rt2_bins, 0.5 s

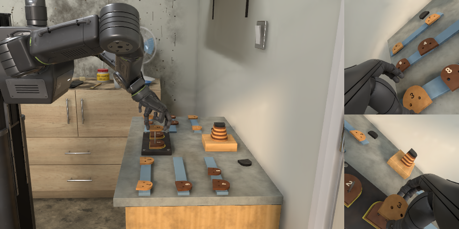R 439 -50 84, -1 0 -100, 100 0 -1, 42, tips 13 11 104, 20 66 105, 5 66 105, -8 36 47, -18 35 43. L 403 321 46, 1 0 -100, -99 -15 -1, 66, tips 13 0 105, 20 -79 105, 5 -79 106, -8 -34 55, -18 -33 50. Base. Camera 439 -1103 423, 5 96 -27, 100 -4 2

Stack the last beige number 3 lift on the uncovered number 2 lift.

0 129 128 122 129 128 128 168 128 128 128 128 128 128 128 128 128 128 128 128 128 128 128 127 128 106 126 130 130 88 128 123 128 128 135 128 128 135 128 128 128 128 128 128 128 128 128 128
